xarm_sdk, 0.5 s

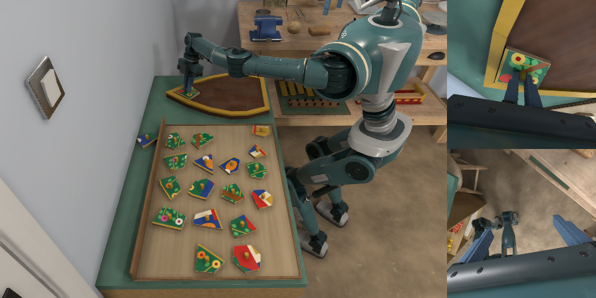R 356 -323 290, 0 0 -100, 0 -100 0, 110. L 635 331 51, 0 28 -96, -100 -4 -1, 11. Base. Camera -256 1040 801, 49 -51 -71, -73 -69 0
right.set_servo_cartesian([355.9, -322.9, 290.0, -180.0, 0.0, -0.1])
right.set_gripper_position(850)
left.set_servo_cartesian([635.0, 330.9, 50.7, -179.4, 16.1, -87.5])
left.set_gripper_position(86)
base.move(0.0, 0.0, 0.0)

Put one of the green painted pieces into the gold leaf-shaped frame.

left.set_servo_cartesian([635.0, 330.8, 49.2, -179.4, 16.1, -87.5])
left.set_gripper_position(209)
base.move(-0.1, 0.0, 0.0)
